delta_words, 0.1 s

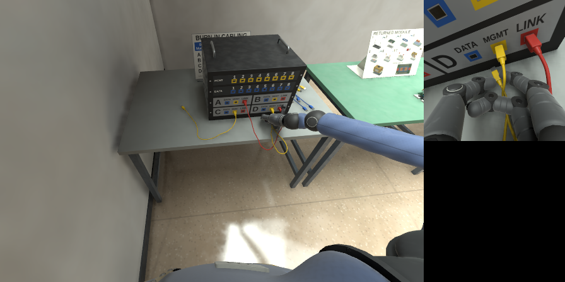R 334 751 808, -16 65 74, 94 33 -8, 0, tips 0 -8 169, 15 18 177, -15 -25 119. Base. Head -7 49. Camera 1564, 0 76 65, 100 0 0

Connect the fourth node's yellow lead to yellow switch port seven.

R right 1 down 2 tipaway 0t500515491i500480493m500500500 B500500500
